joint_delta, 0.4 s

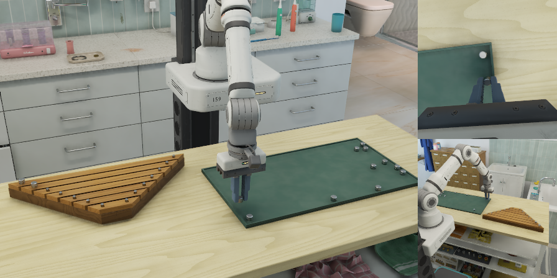R joints 16 53 86 0 41 -16, 650 -171 47, 0 0 -100, -1 -100 0, 14. Torso joints 590. Base. Camera 1626 -635 746, -83 32 -45, 36 93 1

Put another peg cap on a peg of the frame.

R584464514500523416486 B500500500
